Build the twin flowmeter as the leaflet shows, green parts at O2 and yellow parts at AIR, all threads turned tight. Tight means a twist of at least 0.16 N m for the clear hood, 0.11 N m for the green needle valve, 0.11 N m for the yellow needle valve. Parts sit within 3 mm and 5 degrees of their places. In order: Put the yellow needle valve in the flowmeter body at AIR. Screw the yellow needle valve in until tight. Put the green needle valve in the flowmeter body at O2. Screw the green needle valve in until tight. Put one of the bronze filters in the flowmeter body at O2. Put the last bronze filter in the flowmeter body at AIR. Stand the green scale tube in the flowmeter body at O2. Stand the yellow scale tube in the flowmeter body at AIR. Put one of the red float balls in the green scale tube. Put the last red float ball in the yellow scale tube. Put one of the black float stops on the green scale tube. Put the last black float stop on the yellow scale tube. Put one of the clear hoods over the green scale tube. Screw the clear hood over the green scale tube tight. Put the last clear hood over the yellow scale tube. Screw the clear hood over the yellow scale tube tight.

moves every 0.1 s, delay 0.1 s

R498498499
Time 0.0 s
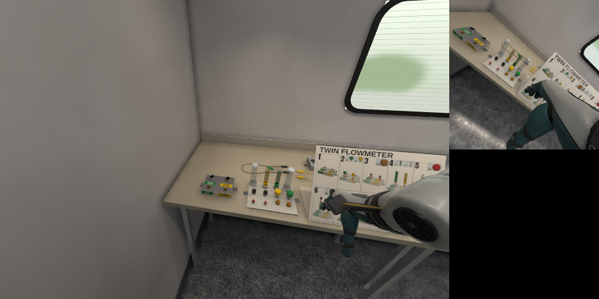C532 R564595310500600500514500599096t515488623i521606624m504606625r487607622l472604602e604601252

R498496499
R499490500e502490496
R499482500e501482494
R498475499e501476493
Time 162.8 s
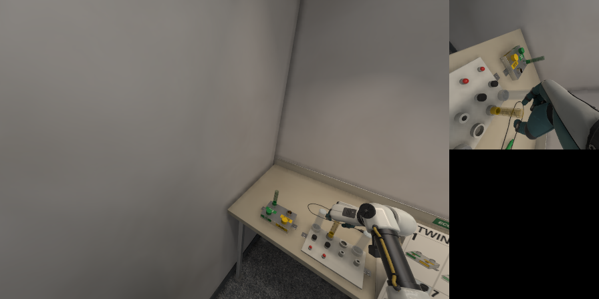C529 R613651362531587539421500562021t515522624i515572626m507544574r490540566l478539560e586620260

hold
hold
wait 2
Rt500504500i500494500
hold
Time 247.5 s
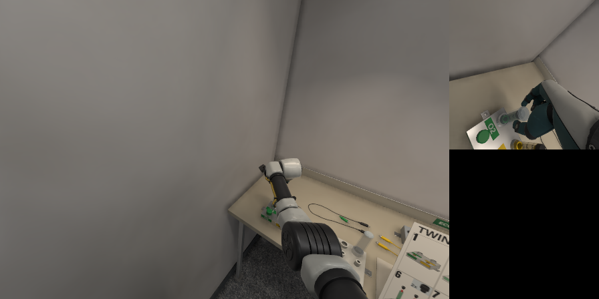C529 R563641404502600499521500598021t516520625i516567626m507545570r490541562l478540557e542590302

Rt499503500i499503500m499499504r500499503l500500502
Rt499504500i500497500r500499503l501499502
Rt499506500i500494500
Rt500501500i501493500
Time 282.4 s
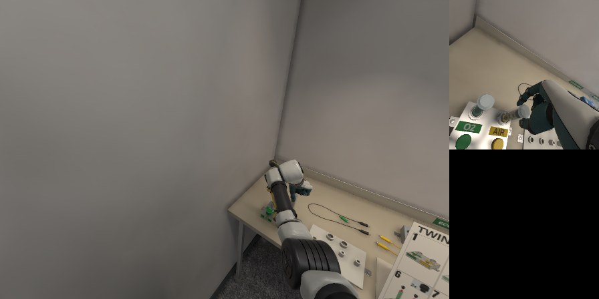C529 R578641390499600499583501556010t507529625i524562625m507545569r490541562l478541555e541599298

Rt512518494i495484494
Rt511519494
Rt503500499i496501500
Rt502497499i499503500
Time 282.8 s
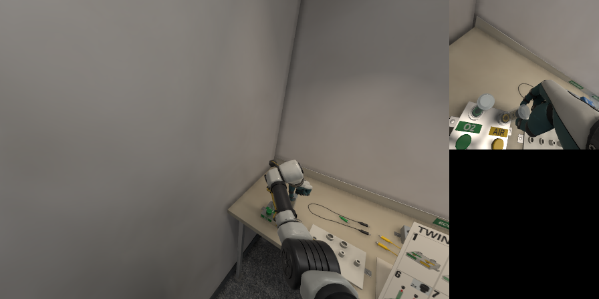C529 R578641390499600499583501556013t515527625i516564625m507545569r490542562l478541556e541599298

Rt501496500i500505500m500500501
Rt498497500i503503500
Rt491499500i508500500
Rt485504500i513496500
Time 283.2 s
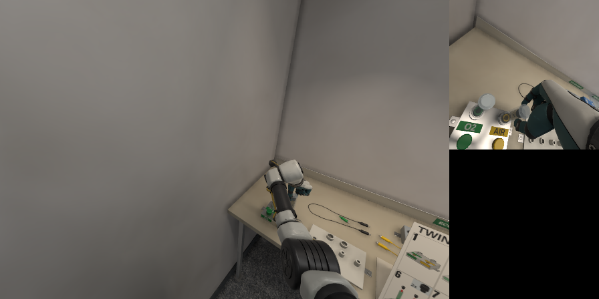C529 R578641390499600499583501556019t514523624i517569625m507545569r490542562l478541556e541599298

Rt485507500i514493500
Rt491509499i508492499
Rt502512499i500489498
Rt510515499i493485496
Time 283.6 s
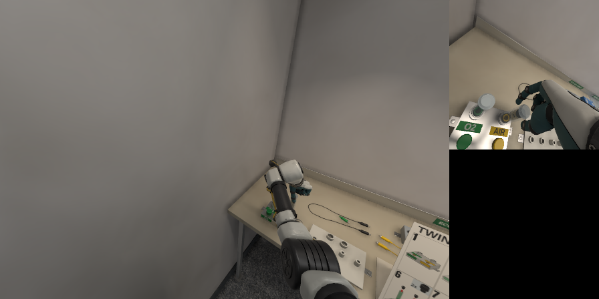C529 R578641390499600499583502556008t498530624i532561625m507545569r490542562l478541556e541599298

Rt513516498i491484495
Rt515511499i493488496
Rt515511498
Rt515512497i493488494
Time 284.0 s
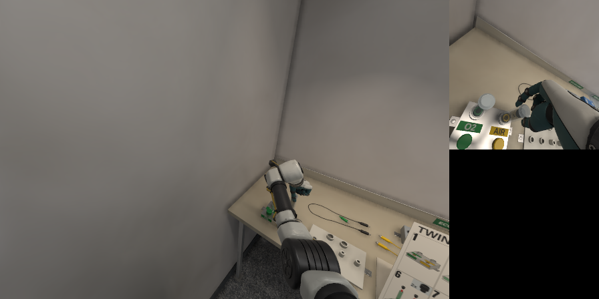C529 R578641390499600499583501556005t502532625i528558625m507545569r490542562l478541556e542599298

Rt515513496
Rt515515495i493487493
Rt514516495i494486494
Rt513518494i494485494
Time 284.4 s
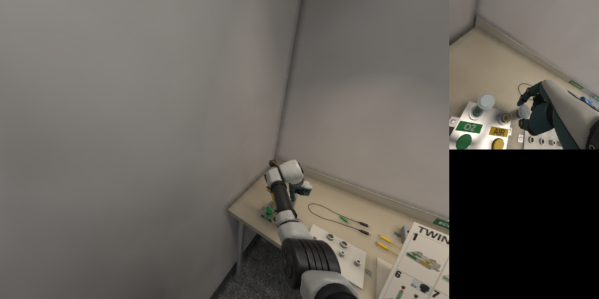C529 R578641390499600499583501556011t507528624i524562625m507545569r490542562l478541556e541599298

Ri495484494
Rt510519494
Rt502499500i498502500
Rt500496499i500505500
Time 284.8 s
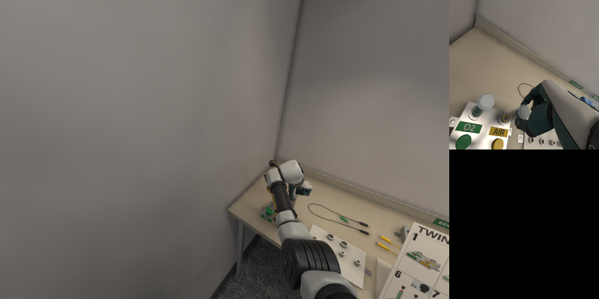C529 R578641390499600499583501556013t516527625i515564625m507545569r490542562l478541556e541599298

Rt498496500i501505500
Rt493498500i505502500
Rt487502500i511498500
Rt485506500i515494500
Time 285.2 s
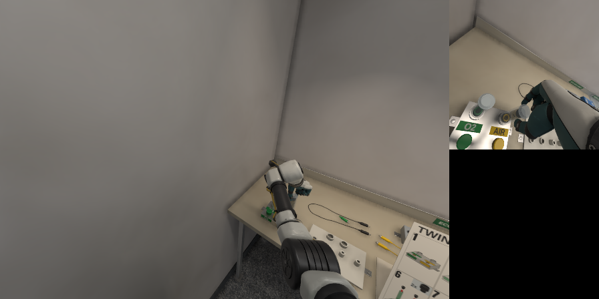C529 R578641390499600499583501556019t512523624i518569625m507545569r490542562l478541556e541599298

Rt488508500i511492500
Rt497510500i503490499
Rt507514499i495486497
Rt513517497i492484494
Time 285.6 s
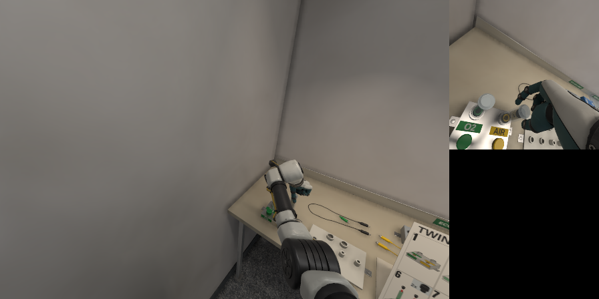C529 R578641390499600499583502556006t499532625i531559625m507545569r490542562l478541556e541599298

Rt515511499i493488496
Rt515511498i493488495
Ri493488495
Rt514513496i493488494
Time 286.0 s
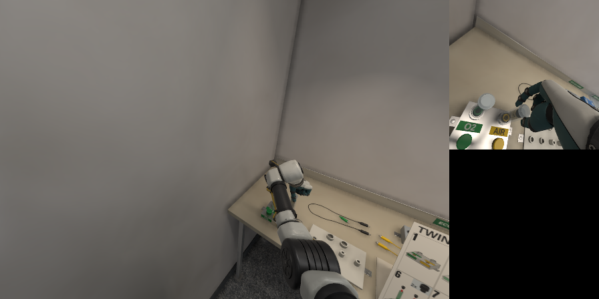C529 R578641390499600499583501556006t503531625i528559625m507545569r490542562l478541556e542599298

Rt515514496i493487494
Rt515516495i493487494
Rt514517494i494486494
Ri495485494
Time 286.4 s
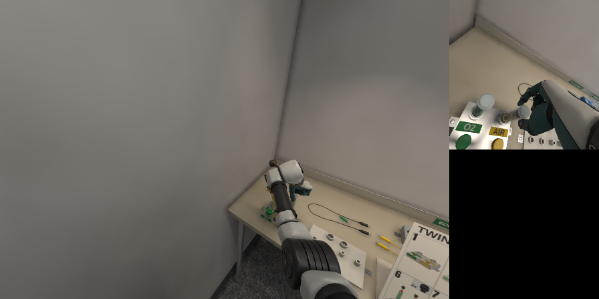C529 R578641390499600499583501556012t509527625i522563625m507545569r490542562l478541556e541599298

Rt510519494
Rt502500500i496501500
Rt500497500i498504500
Rt500496499i500505500
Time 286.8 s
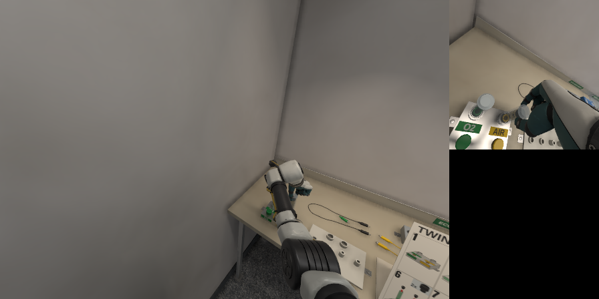C529 R578641390499600499583501556015t515526625i515566625m507545569r490542562l478541556e541599298

Rt497497499i504503499
Rt491500500i510500500
Rt485505500i514495500
Rt485508500i513492500
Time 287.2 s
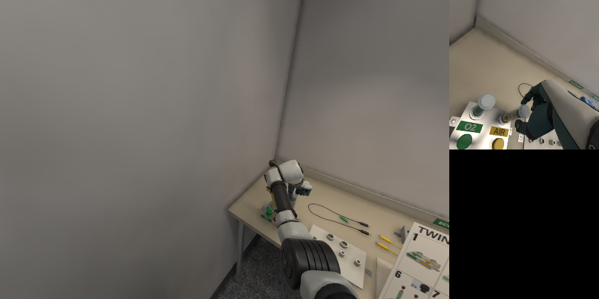C529 R578641390499600499583501556019t509523624i522569625m507545569r490542562l478541556e541599298

Rt493509499i507491499
Rt504512499i498488498
Rt512515498i492485495
Rt513516498i491485495
